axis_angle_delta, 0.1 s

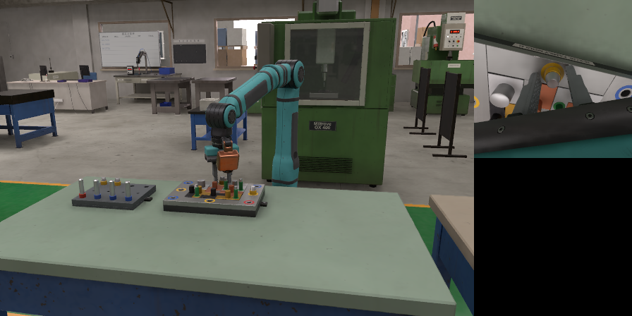R 557 -84 902, -1 0 -100, -61 80 0, 36. Camera 1772 459 1331, -90 -36 -26, -37 93 -1

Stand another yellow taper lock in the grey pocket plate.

position: 0.0 -0.1 0.4; rotation: 0.22 -0.97 -0.05 0.1
